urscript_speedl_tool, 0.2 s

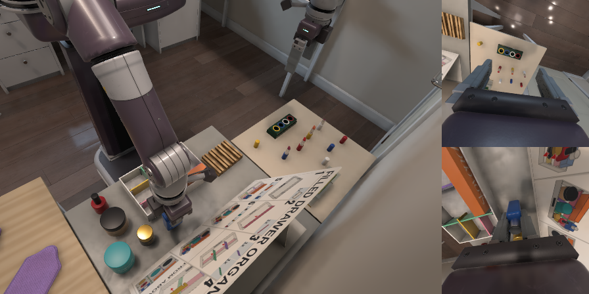R -47 587 237, 1 100 0, 60 0 -80, 25. L 279 398 645, 1 100 0, 65 0 76, 94. Base. Camera 645, 9 79 61, 99 -12 0

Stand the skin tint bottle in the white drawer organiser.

speedl(in_tool([-0.008, -0.036, -0.114, 0.00, 0.00, 0.00]), a=5) # right
rq_move(255) # right
speedl(in_tool([0.000, 0.000, 0.000, 0.00, 0.00, 0.00]), a=5) # left
rq_move(0) # left
set_base([0.000, 0.000, 0.00])
